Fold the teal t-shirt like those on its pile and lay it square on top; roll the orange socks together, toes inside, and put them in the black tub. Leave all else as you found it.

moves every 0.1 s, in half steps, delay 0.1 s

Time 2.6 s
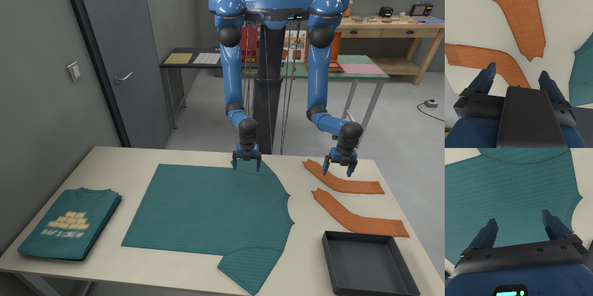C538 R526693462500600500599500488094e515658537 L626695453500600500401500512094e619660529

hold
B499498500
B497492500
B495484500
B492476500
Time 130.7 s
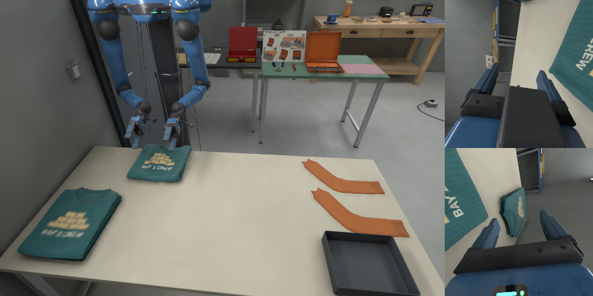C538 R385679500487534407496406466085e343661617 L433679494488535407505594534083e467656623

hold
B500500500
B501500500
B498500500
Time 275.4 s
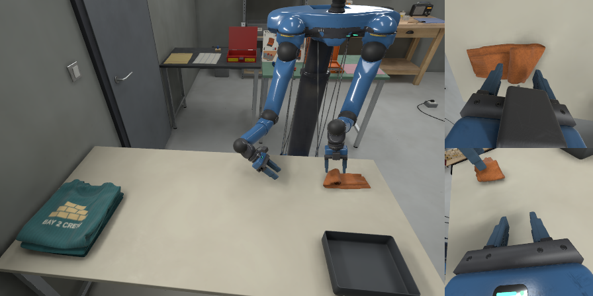C538 R567713472578553468462500408045e566683558 L636710473514597478406520528066e671681547

L478504501502502498500
L478506501502504498480
L478508501502506500500
L482512501504506500486
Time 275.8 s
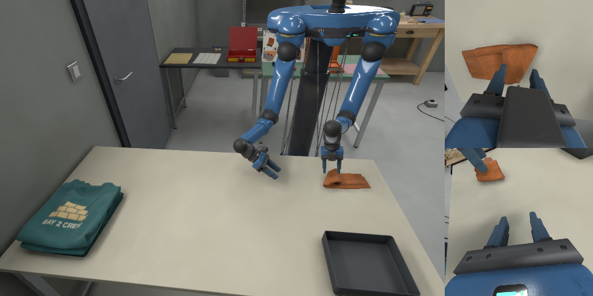C538 R567713472578553468462500408045e566683558 L631711473515597479407521531046e668680546

L488514499
L492516498502504500500
L498522500502504500500
L502526500500504500500
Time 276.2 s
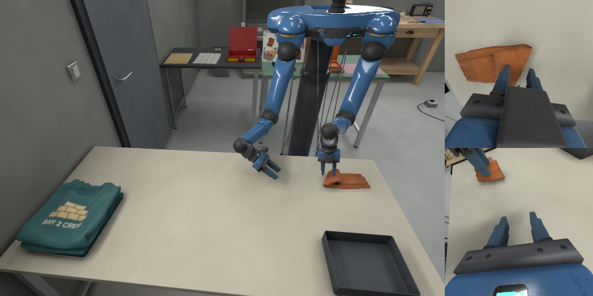C538 R567713472578553468462500408045e566683558 L629715473515597481408521535038e667679545

L504528498500502500500
L506524498500500500497
L506520500
L504518500500500500497
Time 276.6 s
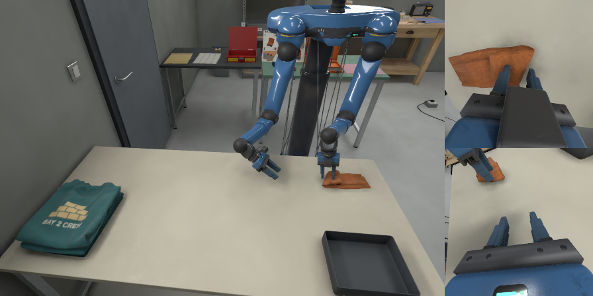C538 R567713472578553468462500408045e566683558 L630720472515597481409521535038e668680546

hold
hold
L500502500
hold
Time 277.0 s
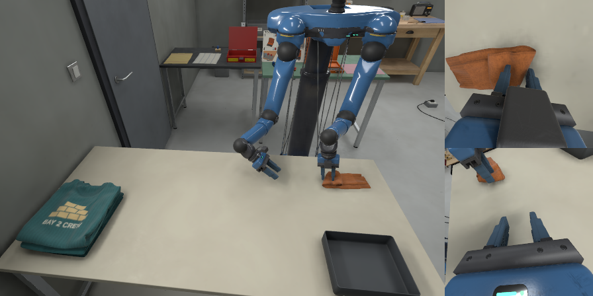C538 R567713472578553468462500408045e566683558 L630722472515597481409521535035e668680546

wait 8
L502502500500500500494
L504502498
L506502498500500500486
L506502498
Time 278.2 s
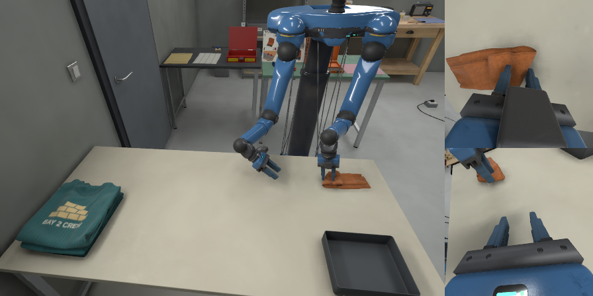C538 R567713472578553468462500408045e566683558 L630722472515597481409521535027e668680546

L506502498500500500492
hold
L504502500500500500494
L506502498
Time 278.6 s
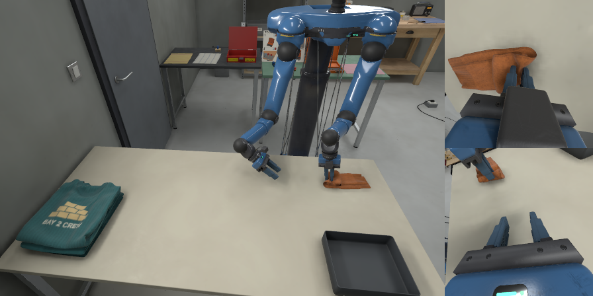C538 R567713472578553468462500408045e566683558 L631722472515597480409522535008e669680546

L506504498
L506502498
L506502498
hold
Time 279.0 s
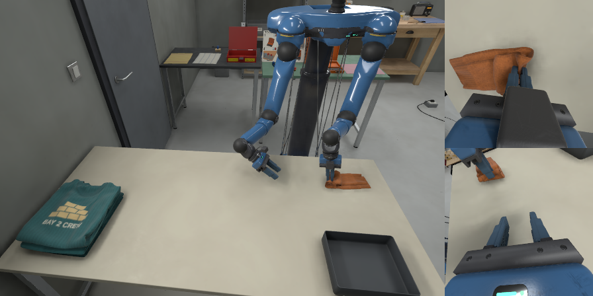C538 R567713473578553468462500408045e566683558 L632722471515597480409522535008e669680546

L502504500
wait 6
L502502500502500502500
L506496500502498508500
L510488498503498516500
